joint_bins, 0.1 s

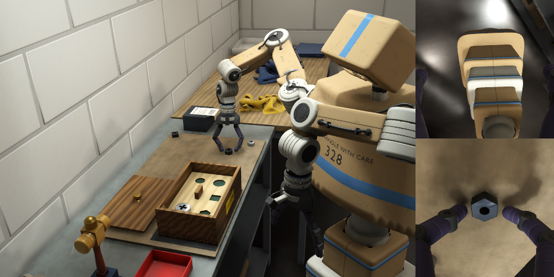R joints 61 131 -83 115 -59 20 -61, 86 -585 35, 12 13 -98, -76 65 0, 39, tips 0 -28 146, 0 28 147. L joints 124 -3 -99 92 -78 30 -84, 345 35 147, 0 0 -100, 0 -100 0, 126, tips 0 75 146, 0 -74 147. Torso joints 409. Camera 925 590 815, -48 -75 -45, -83 56 -6

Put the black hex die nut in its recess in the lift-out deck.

128 127 128 127 128 128 128 33 128 128 128 128 128 128 128 128 128 128 128 128 128 255 128 128 128 128 128 128 128
